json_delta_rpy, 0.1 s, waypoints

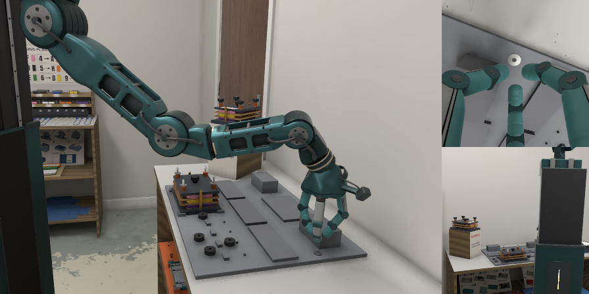R 672 20 64, 0 0 -100, -96 -29 0, 19, tips 0 -17 152, 15 9 152, -16 9 152. Base. Camera 567 -718 425, -16 96 -24, 98 17 3

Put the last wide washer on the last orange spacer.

{"arm": {"position": {"x": -1.6, "y": -1.3, "z": -9.6}, "rotation": {"roll": 0.0, "pitch": -0.1, "yaw": 0.5}, "index": {"index_x": -0.4, "index_y": -0.3, "index_z": 0.2}, "middle": {"middle_x": 0.3, "middle_y": 0.2, "middle_z": 0.2}}}
